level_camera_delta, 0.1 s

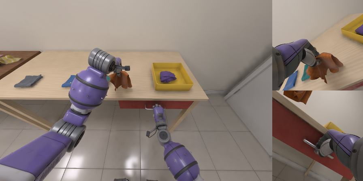R 133 586 344, 1 71 71, 0 -71 71, 0, tips 15 43 123, 21 51 124, 5 50 123, -12 52 122. L -98 328 429, 1 97 24, 0 24 -97, 3, tips 15 -38 124, 21 -55 126, 4 -55 125, -13 -50 122. Base. Head 0 48. Camera 1290, 0 74 67, 100 0 0

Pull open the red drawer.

R500498486500500500500t504527486i498487494m500497498r500496498 L500499499500500500498t500498499i500502499m500501500r501500499 B500500500
